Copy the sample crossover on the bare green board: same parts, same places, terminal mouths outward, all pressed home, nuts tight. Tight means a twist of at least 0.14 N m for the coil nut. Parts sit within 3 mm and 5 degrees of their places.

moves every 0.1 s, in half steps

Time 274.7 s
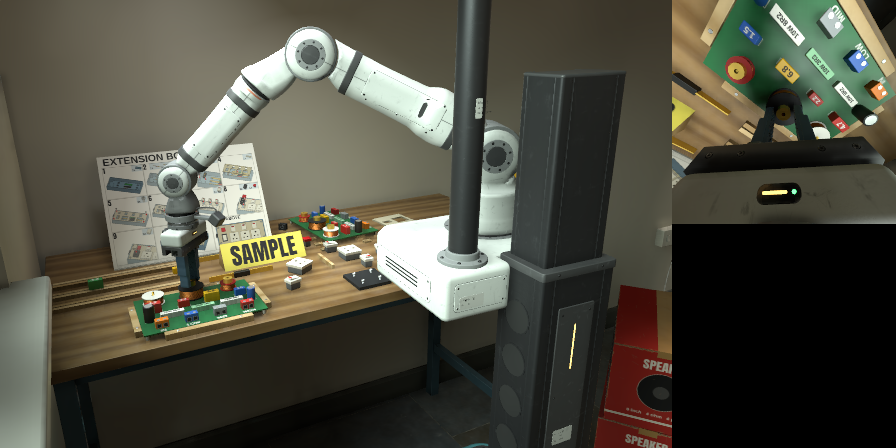C519 R418627532500600500475500403028e489509532

hold
R500500500500500500472
hold
hold
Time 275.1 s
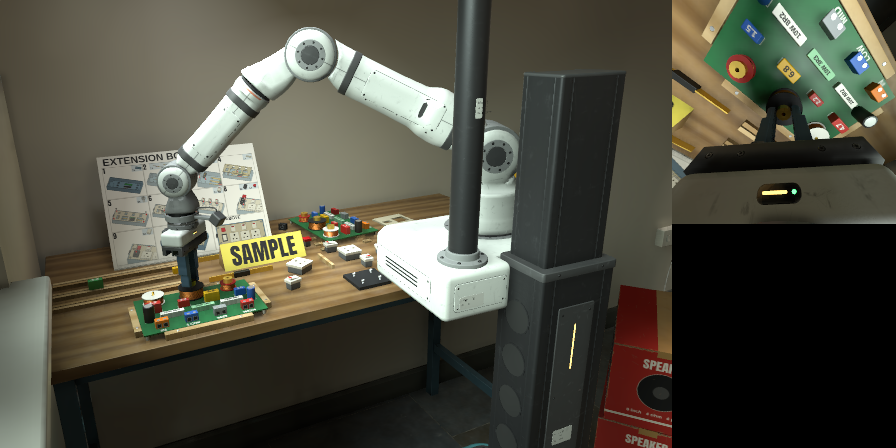C519 R418627532500600500476500403021e489509532

hold
hold
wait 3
R500498500500546500500
R500498500500592500500
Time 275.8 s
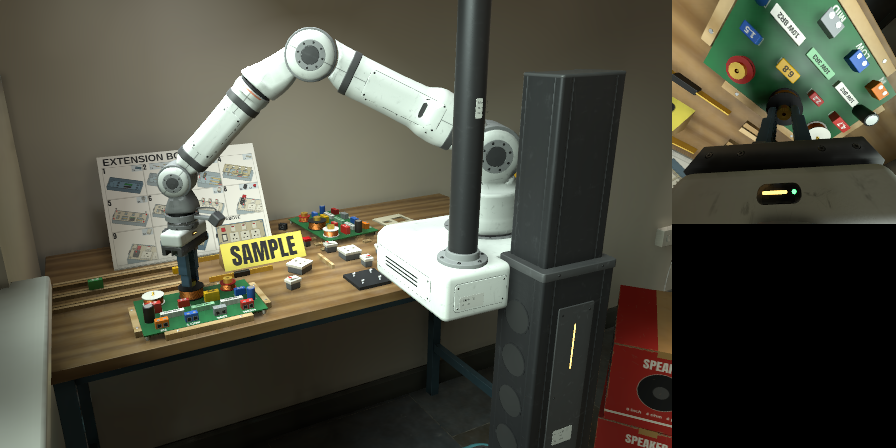C519 R418627532500600500465500406020e489509532

R500500500500614500500
R500500500502614499500
R500500500502614499500
R500500500502614499500
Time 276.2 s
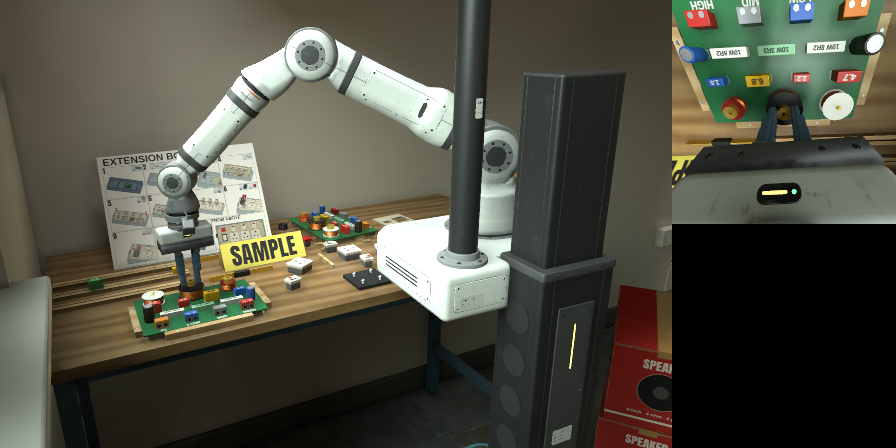C519 R418627532500600500408500462020e489509532

R500500500502614499500
R500500500502614499500
R500500500502614499500
R500500500502614499500
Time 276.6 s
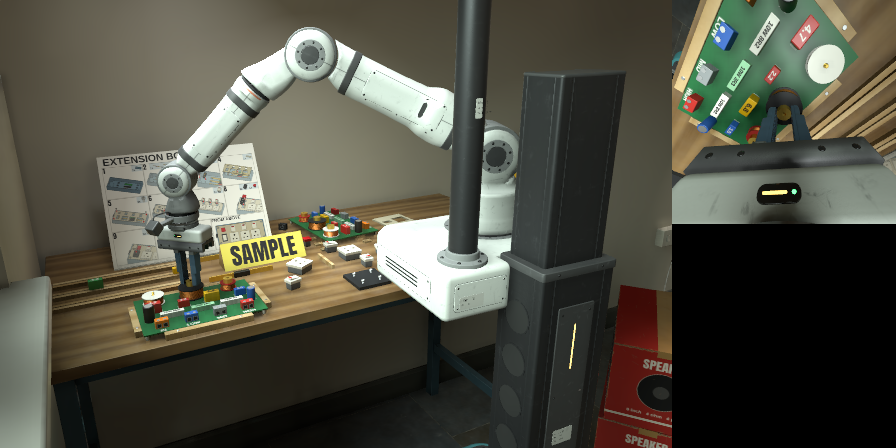C519 R418627532500600500409500542020e489509532

R500500500503614501500
R500500500501614502500
R500500500501614502500
R500500500500614500500
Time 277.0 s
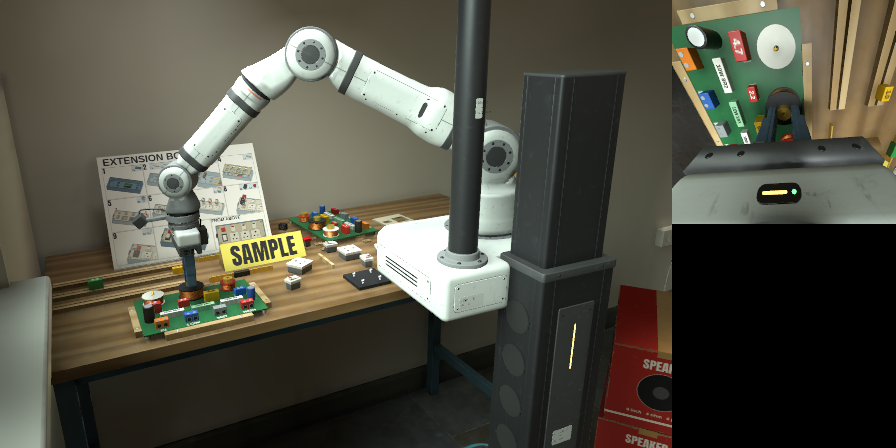C519 R418627532500600500468500595020e489509532

R500500500502614499500
R500500500502614499500
R500500500502614499500
R500500500500614500500
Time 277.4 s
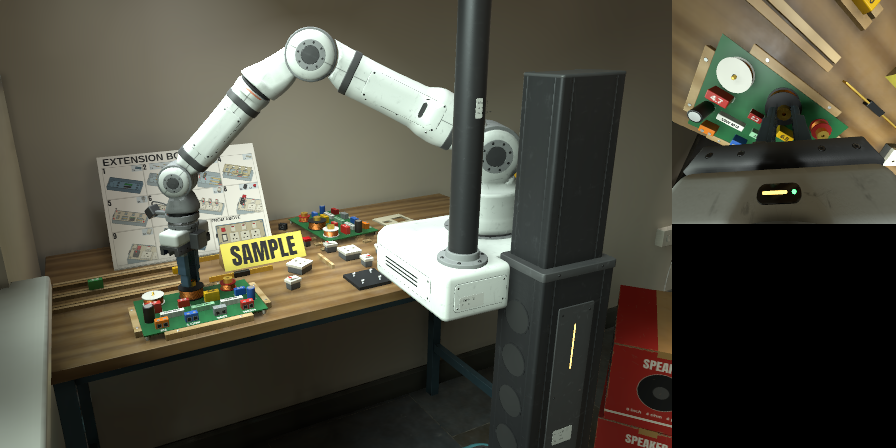C519 R418627532500600500548500588020e489509532

R500500500502614499500
R500500500502614499500
R500500500503614501500
R500500500503616501500
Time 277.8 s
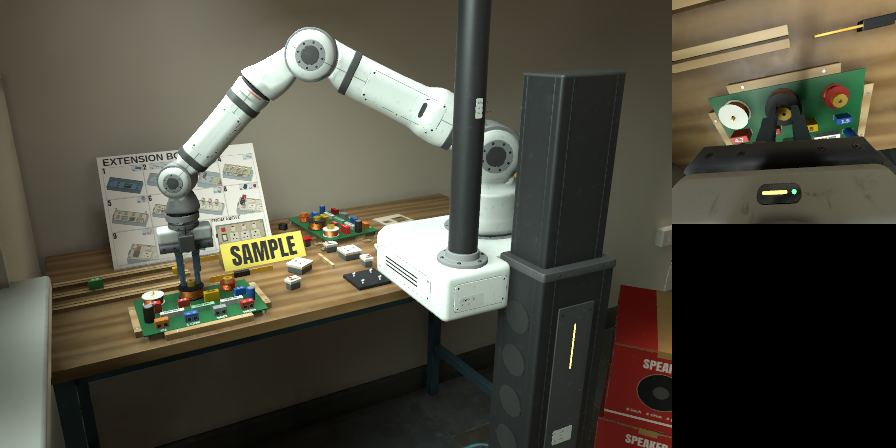C519 R418627532500600500597500525020e489509532

R500500500500616500500
R500500500500614500500
R500500500500614500500
R500500500502614499500
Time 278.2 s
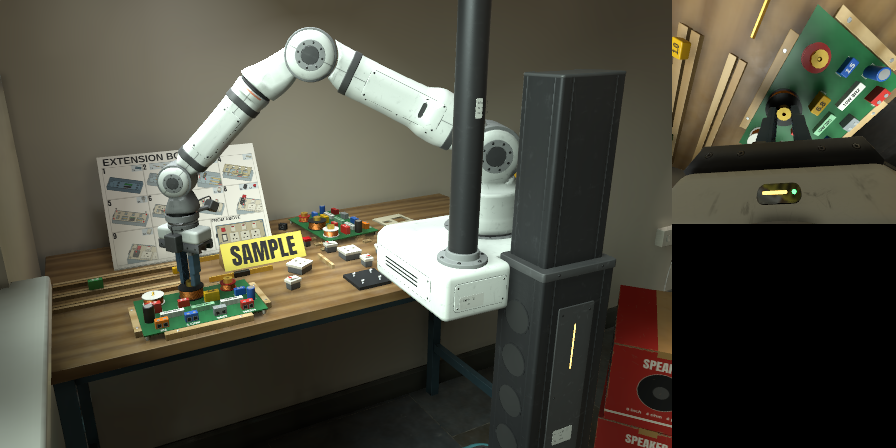C519 R418627532500600500584500446020e489509532

R500500500502614499500
R500500500503606501510
R500500500503568501508
R500500500500528500500
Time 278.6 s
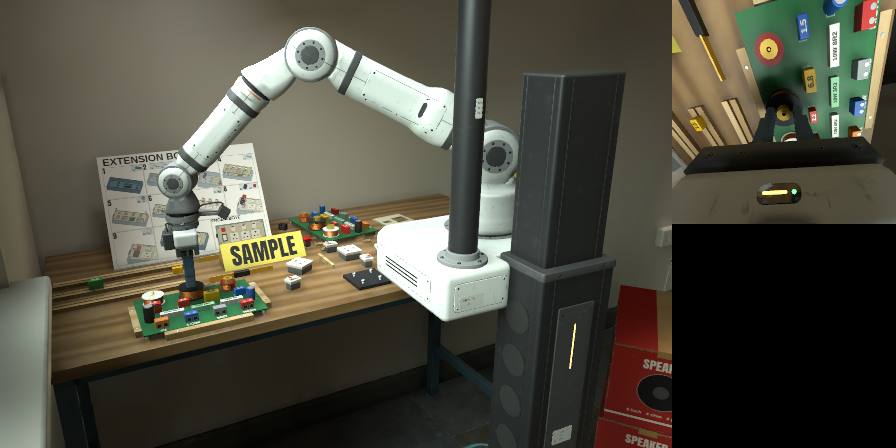C519 R418627532500600500530500404030e489509532

hold
R500500500500500500500
hold
hold
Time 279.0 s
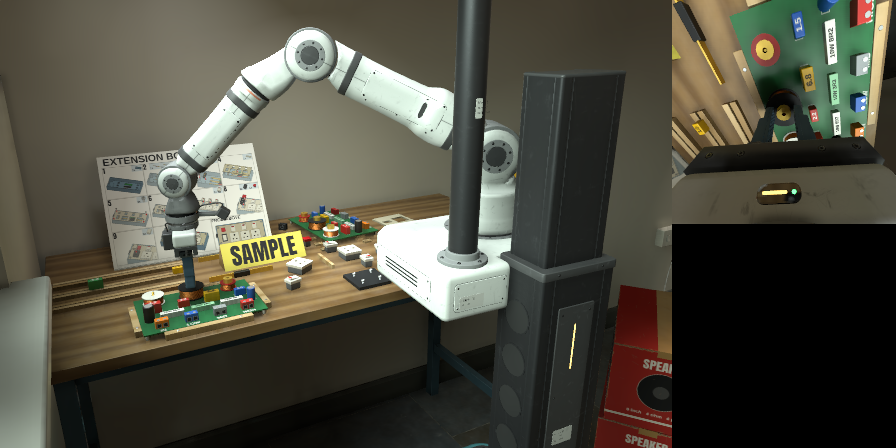C519 R418627532500600500527500404028e489509532

hold
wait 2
R500498500500454500500
R501498502500408500500
R500500500500386500500
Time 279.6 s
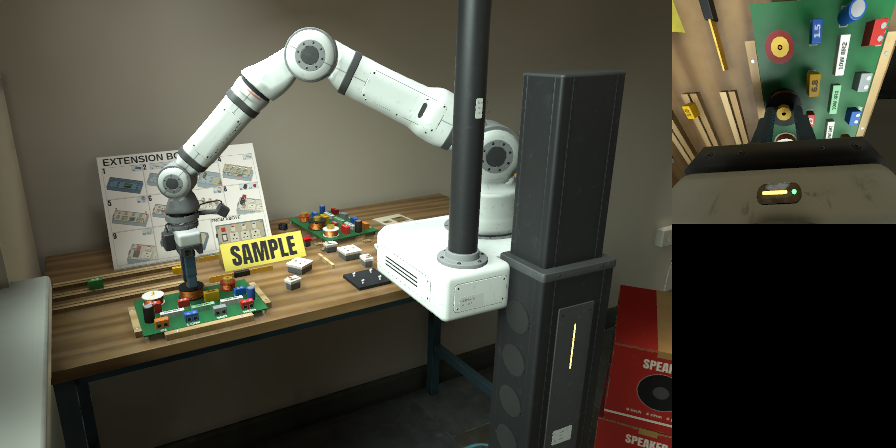C519 R418627532500600500556500417028e489509532

R500500500498386501500
R500500500497386499500
R501498502498386501500
R500500500500386500500
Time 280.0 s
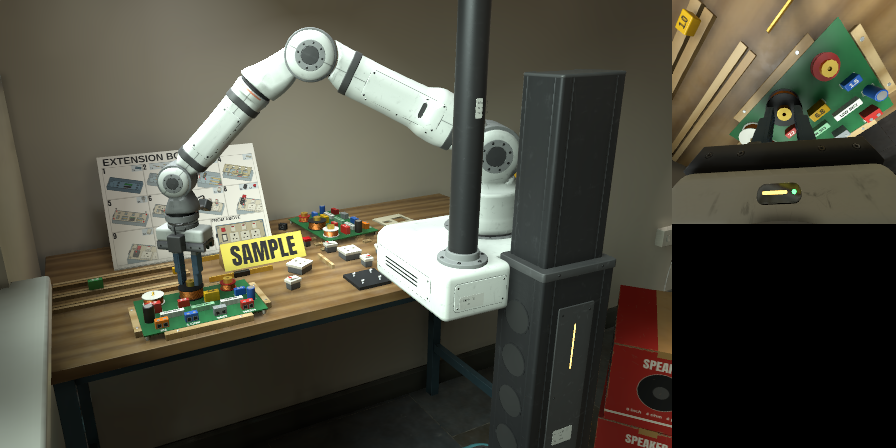C519 R418627532500600500597500474028e489509532

R500498500500386500500
R499500498499386498500
R500500500497386499500
R502500499498386501500
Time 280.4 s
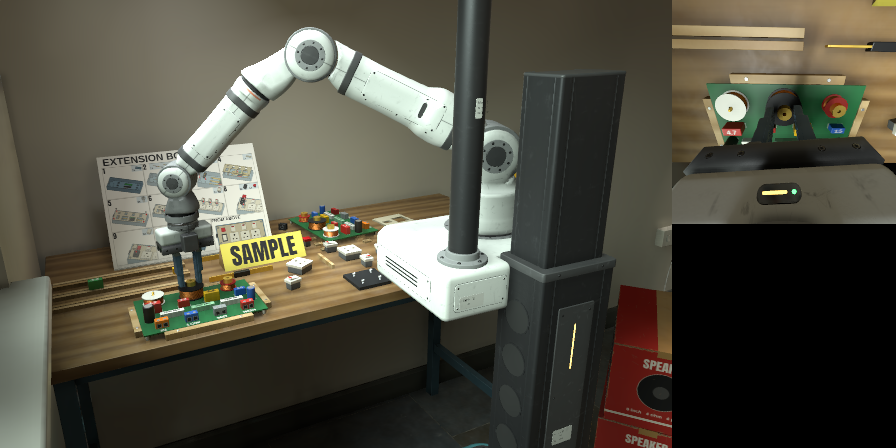C519 R418627532500600500579500562028e489509532

R502498499498386501500
R500498500500386500500
R500500500500386500500
R500500500500386500500
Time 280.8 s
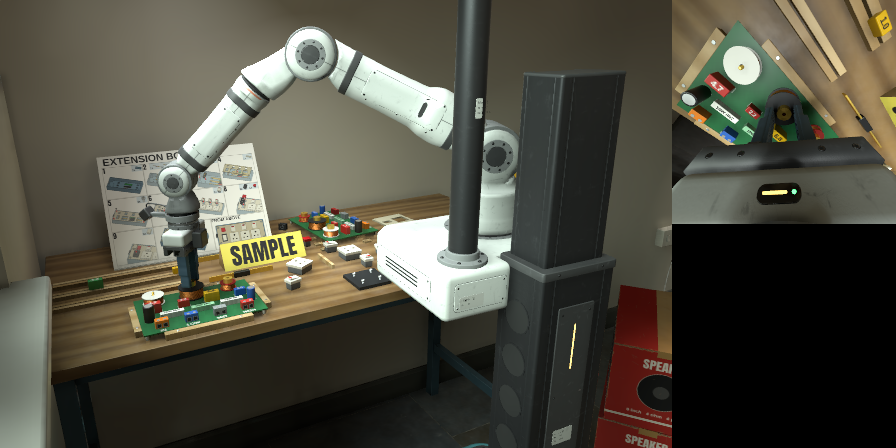C519 R418627532500600500508500600028e489509532

R500500500500386500500
R500500500500386500500
R500500500499386498500
R500498500497386499500
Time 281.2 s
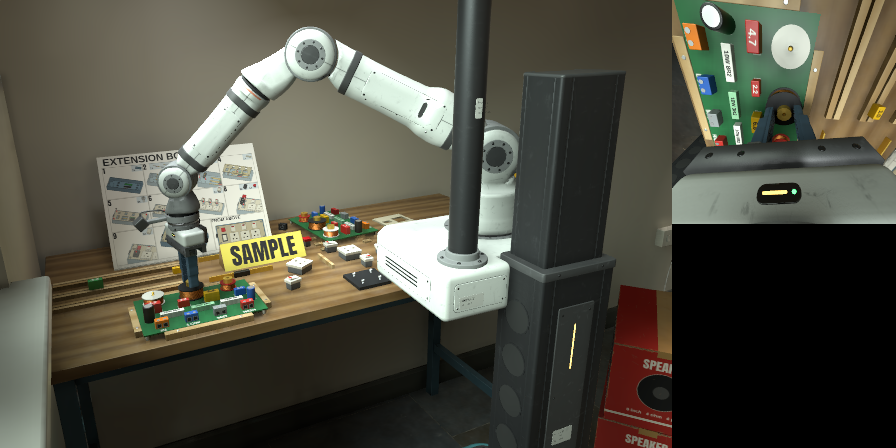C519 R418627532500600500433500574028e489509532

R500498500498386501500
R500500500498386501500
R500500500500386500500
R500500500500386500500
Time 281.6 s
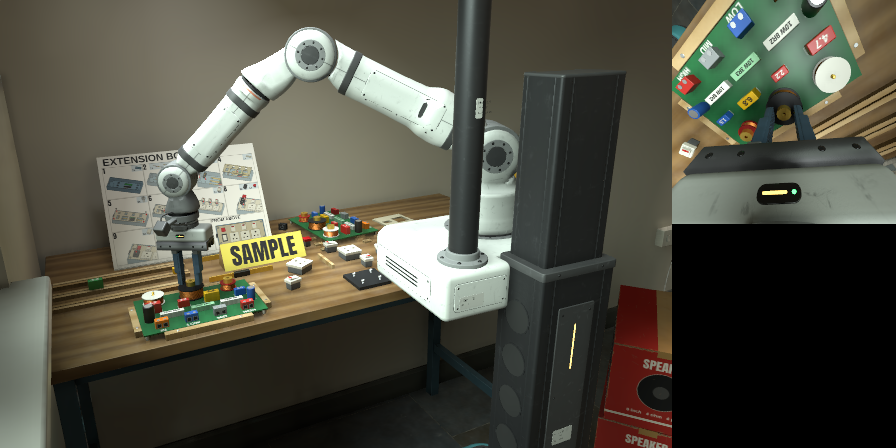C519 R418627532500600500400500501028e489509532

R500498500500384500500
R502498499498384501500
R500500500498386501500
R501500502500386500500
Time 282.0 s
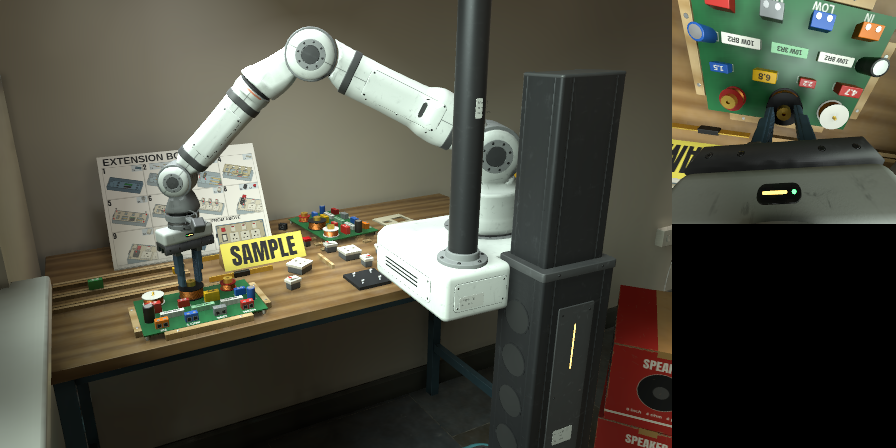C519 R418627532500600500431500427028e489509532

R500500500500394500500
R500498500500432500500
R500500500500474500500
hold
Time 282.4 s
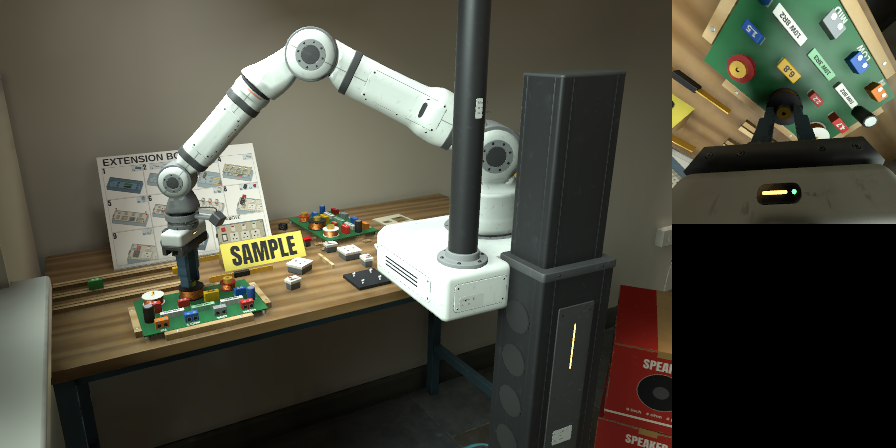C519 R418627532500600501476500403028e489509532

R500500500500500500472
hold
hold
hold
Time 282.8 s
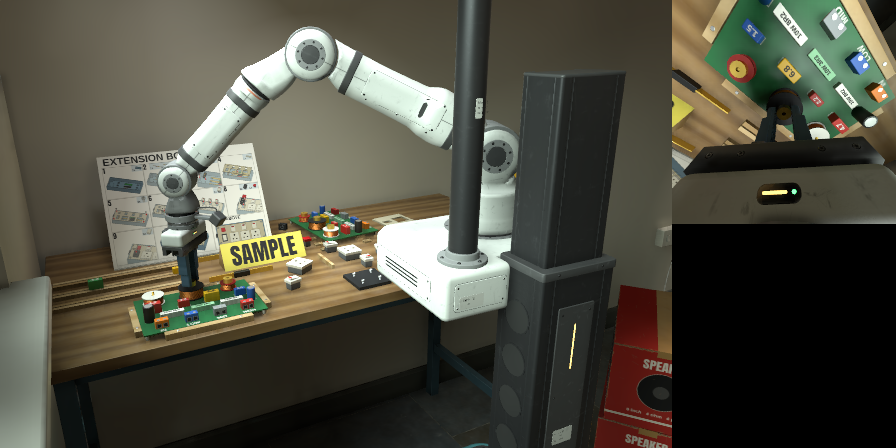C519 R418627532500600501476500403021e489509532

hold
hold
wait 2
R500500500500546500500
R500500500500592500500
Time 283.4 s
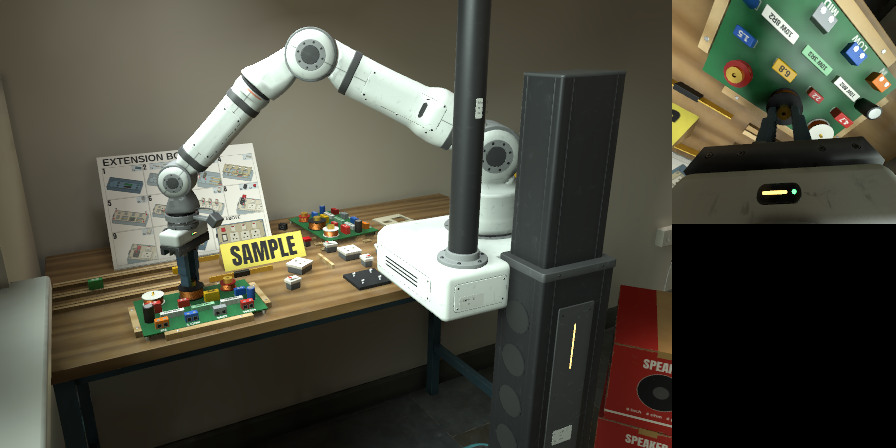C519 R418627532500600500465500406020e489509532

R500500500500612500500
R500500500500614500500
R500500500502614499500
R500500500502614499500
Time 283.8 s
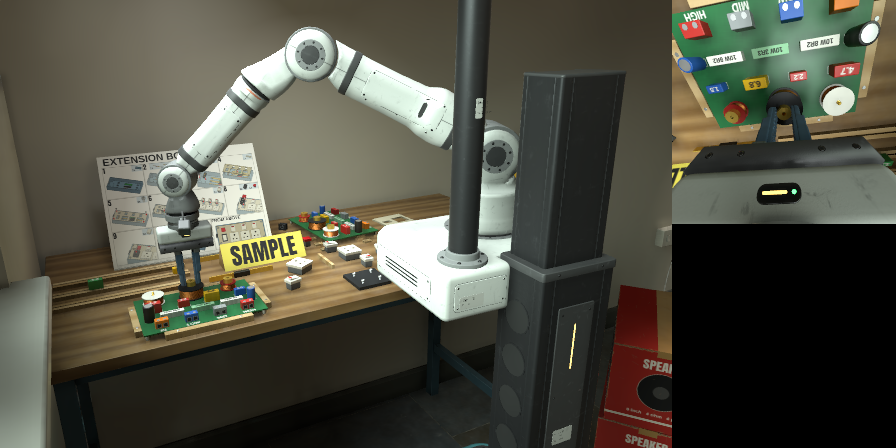C519 R418627532500600500404500471020e489509532

R500500500502614499500
R500500500502614499500
R500500500502614499500
R500500500500614500500
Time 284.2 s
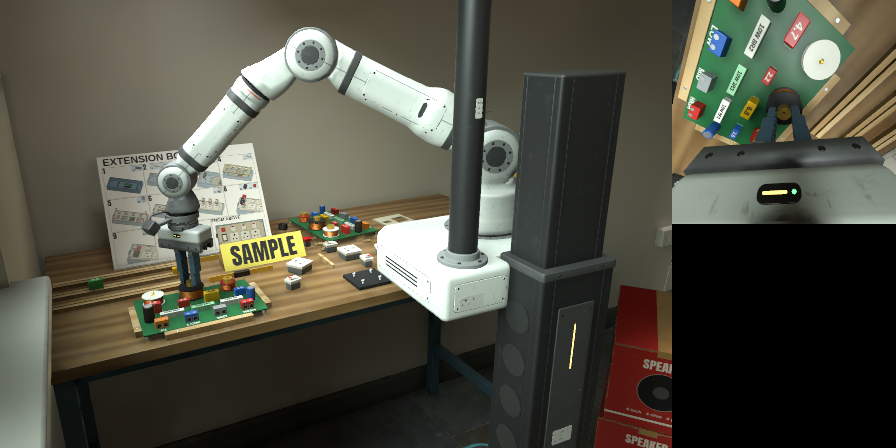C519 R418627532500600500413500550020e489509532

R500500500501614502500
R500500500503614501500
R500500500502614499500
R500500500502614499500
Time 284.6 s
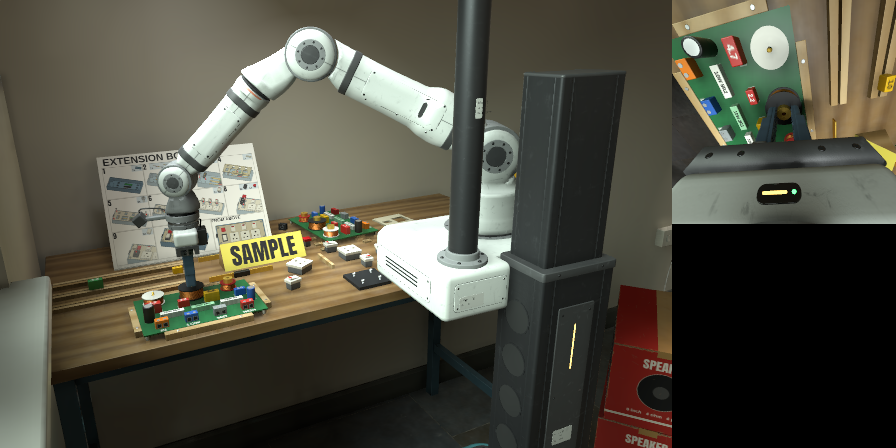C519 R418627532500600500478500597020e489509532

R500500500500614500500
R500500500501614502500
R500500500503614501500
R500500500502614499500
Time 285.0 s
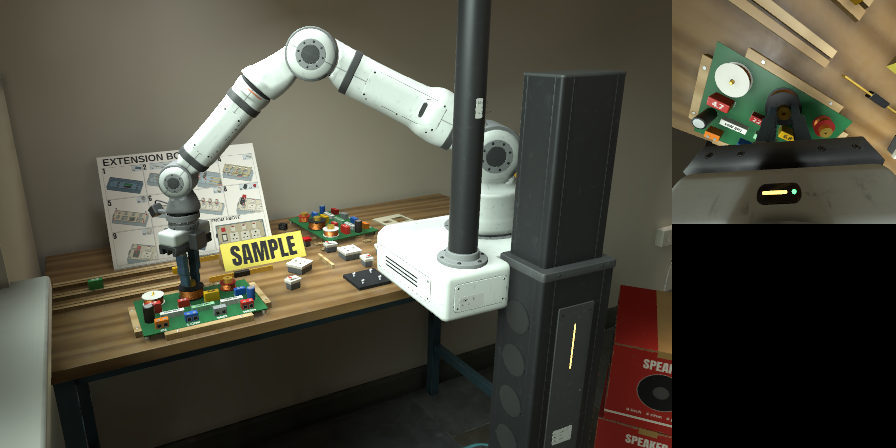C519 R418627532500600500556500583020e489509532

R500500500500614500500
R500500500500616500500
R500500500502616499500
R500500500502614499500
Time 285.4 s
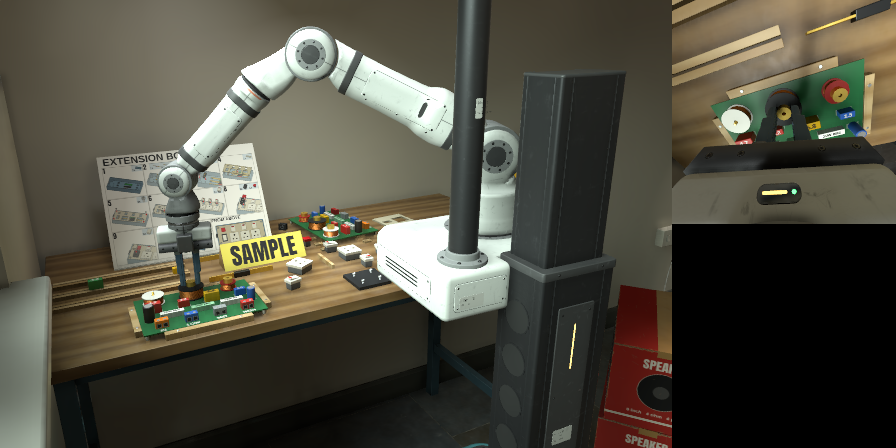C519 R418627532500600500599500515020e489509532

R500500500502614499500
R500500500500614500500
R500500500500614500500
R500500500502614499500
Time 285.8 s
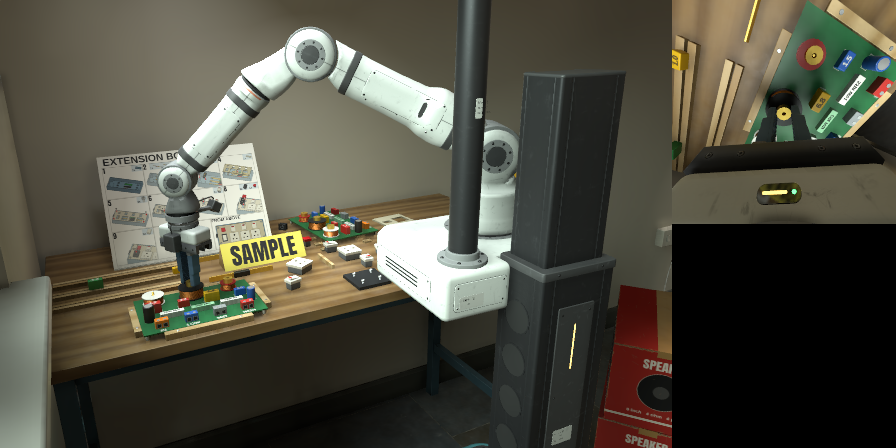C519 R418627532500600500578500438020e489509532

R500500500502614499500
R500500500502606499510
R500500500501568502508
R500500500501528502500
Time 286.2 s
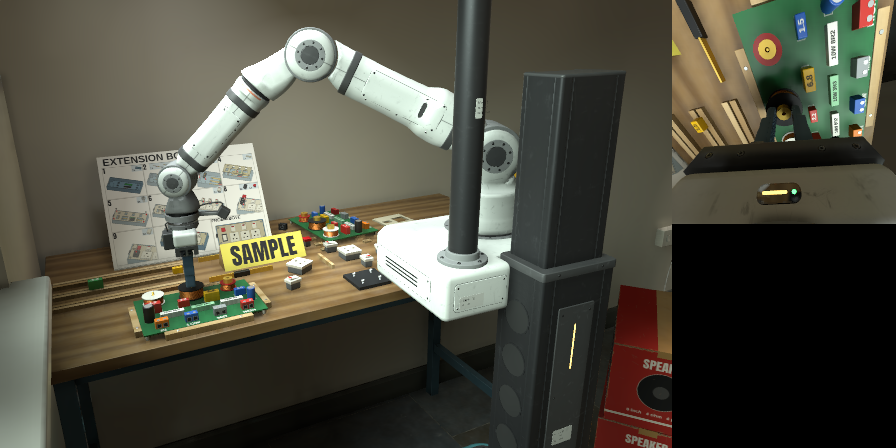C519 R418627532500600500529500404027e489509532

hold
R500500500
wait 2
R500500500500454500500
R500500500500408500500
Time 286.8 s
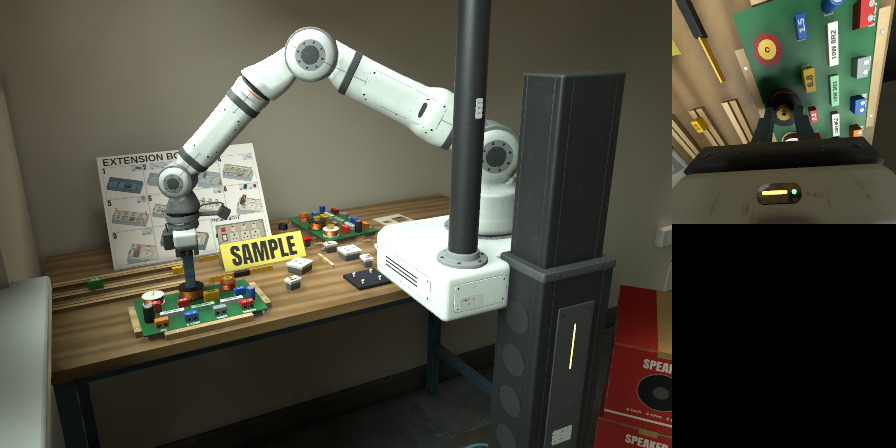C519 R418627532500600500538500408028e489509532

R500500500500386500500
R500500500500386500500
R500498500499386498500
R500498500499386498500
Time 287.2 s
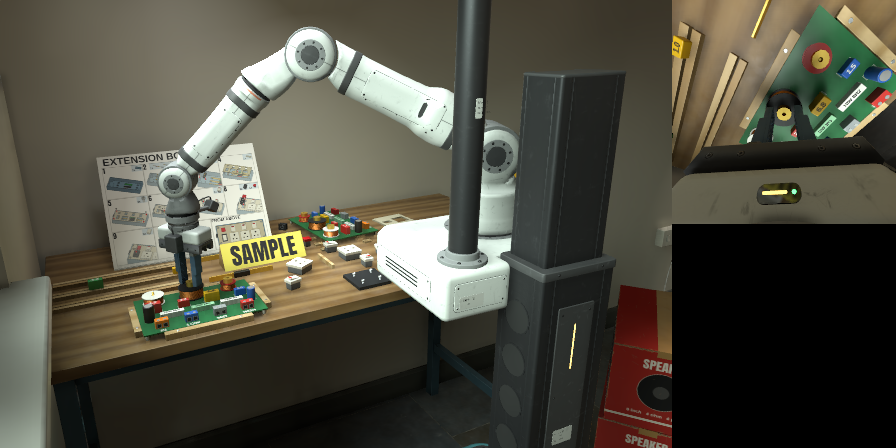C519 R418627532500600500594500465028e489509532

R500500500498386501500
R500500500498386501500
R500500500498386501500
R500500500499386498500
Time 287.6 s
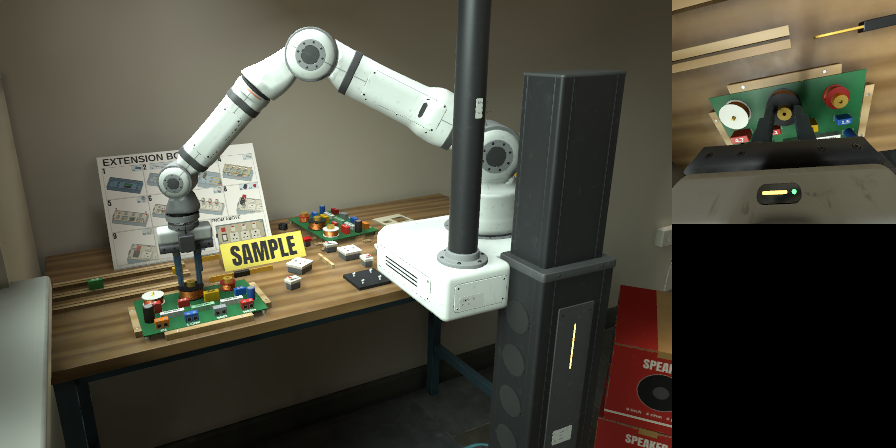C519 R418627532499600500589501545028e489509532

R502500499499386498500
R500498500500386500500
R500498500498386501500
R500500500498386501500
